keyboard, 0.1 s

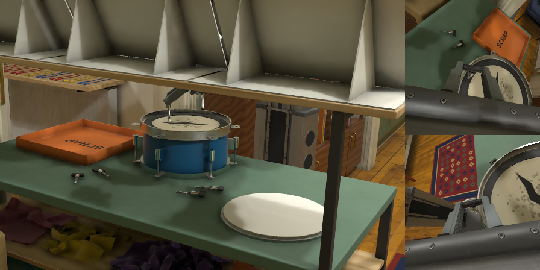R 2 353 1780, 74 66 -16, -40 23 -89, 35. L -77 334 1542, -72 65 25, 17 -18 97, 35. Base. Camera 1386, 1 27 96, 100 -3 0

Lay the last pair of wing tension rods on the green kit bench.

R> a14 r4 s7 i6 e7 l1 x35 L> d11 r1 s1 i6 q6 l2 x10
